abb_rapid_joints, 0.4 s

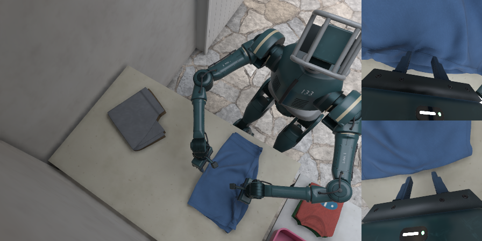R joints 79 17 -89 64 -89 74 -60, 564 -50 114, 0 23 -97, 97 25 6, 50. L joints 79 37 -100 85 -91 61 -20, 515 153 60, 6 -21 -98, -92 -39 3, 52. Torso joints 432. Base. Camera 835 157 1498, -23 -31 -92, -75 66 -4
T_ROB_R: MoveAbsJ [79.4,17.5,-89.0,64.3,-88.7,73.8,-59.7], vmax, fine, tool0;
T_ROB_R: g_MoveTo 49.6;
T_ROB_L: MoveAbsJ [79.0,37.4,-100.0,85.0,-91.4,61.5,-19.9], vmax, fine, tool0;
T_ROB_L: g_MoveTo 51.7;
Set_torso [432.2];
Set_base [0.0,0.0,0.0];

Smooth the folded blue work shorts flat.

T_ROB_L: MoveAbsJ [76.8,34.5,-100.5,81.7,-92.5,59.6,-20.0], vmax, fine, tool0;
Set_base [0.0,0.1,0.0];
